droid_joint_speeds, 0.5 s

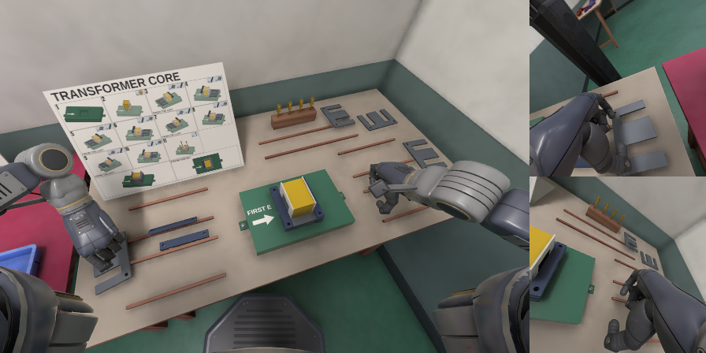R joints 89 85 -101 133 50 -60 54, 381 -270 114, 0 0 -100, 100 0 0, 28, tips 16 17 107, 16 76 108, 6 44 74, -10 40 66, -21 40 59. L joints 84 85 -107 96 108 -100 -128, 262 378 50, -4 8 -100, 80 61 1, 27, tips 16 -18 107, 16 -76 108, 6 -43 74, -10 -41 66, -22 -39 59. Torso joints 522. Base. Head 0 55. Camera 104 0 592, 57 0 -82, 0 -100 0

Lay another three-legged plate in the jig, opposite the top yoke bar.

[0.00, 0.00, 0.00, 0.00, 0.00, 0.00, 0.00, 0.72, 0.000, 0.000, 0.000, 0.000, 0.000, 0.000, 0.000, 0.000, 0.000, 0.000, 0.000, 0.000, 0.000, 0.000, 0.000, -0.03, -0.01, -0.09, 0.04, -0.15, -0.02, -0.23, 0.72, 0.000, 0.000, 0.000, 0.000, 0.000, 0.000, 0.000, 0.000, 0.000, 0.000, 0.000, 0.000, 0.000, 0.000, 0.000, 0.000, 0.000, 0.000, 0.000, 0.00, 0.00]
